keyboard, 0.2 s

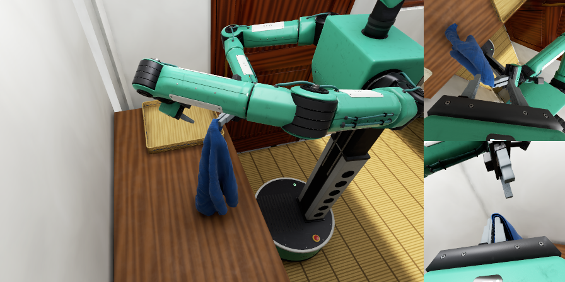R 30 575 597, -60 -6 -80, -78 25 57, 4. L -49 520 593, 47 81 36, 43 -57 70, 60. Base. Camera 1944, 1 75 67, 100 -1 0

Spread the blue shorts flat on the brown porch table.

R> x1
